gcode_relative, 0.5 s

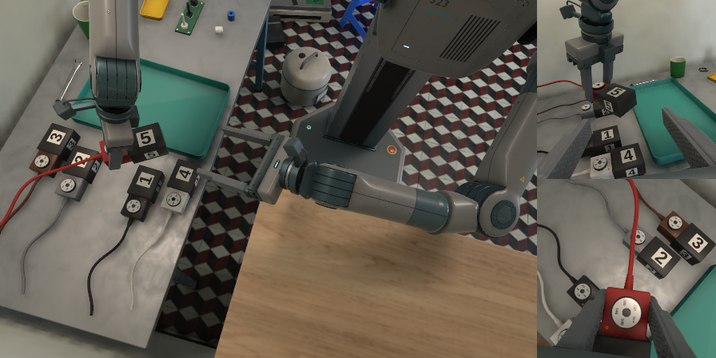R 535 -653 976, 19 -28 -94, -82 -57 1, 54. L 494 -413 1047, -16 -92 -35, -99 17 0, 100. Camera 782 -270 1737, -35 -3 -93, -26 96 7

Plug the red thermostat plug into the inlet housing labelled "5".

T1 G91 G1 X33.5 Y-16.9 Z-26.3 A0.0 B0.0 C20.7 S44.2
T2 G91 G1 X0.0 Y-0.1 Z0.0
